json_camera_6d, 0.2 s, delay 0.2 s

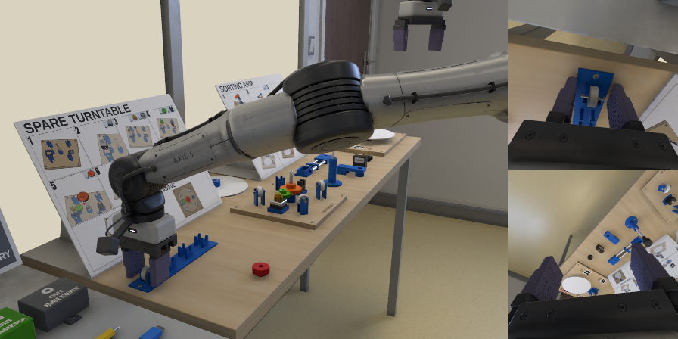R 404 -305 1159, 0 96 29, -93 11 -34, 94. L -182 174 802, 0 96 29, -87 -14 47, 44. Base. Camera 1217, -1 -96 -29
{"right": {"position": [0.404, -0.305, 1.159], "rotation": [0.357, 0.265, -0.896, -0.934, 0.106, -0.341], "gripper": 0.094}, "left": {"position": [-0.182, 0.174, 0.802], "rotation": [-0.486, 0.254, -0.836, -0.874, -0.139, 0.466], "gripper": 0.044}, "base": [0.000, 0.000, 0.000]}

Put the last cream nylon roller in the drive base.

{"right": {"position": [0.404, -0.305, 1.159], "rotation": [0.357, 0.266, -0.896, -0.934, 0.106, -0.340], "gripper": 0.094}, "left": {"position": [-0.182, 0.174, 0.802], "rotation": [-0.490, 0.254, -0.834, -0.872, -0.140, 0.469], "gripper": 0.016}, "base": [0.000, 0.000, 0.000]}
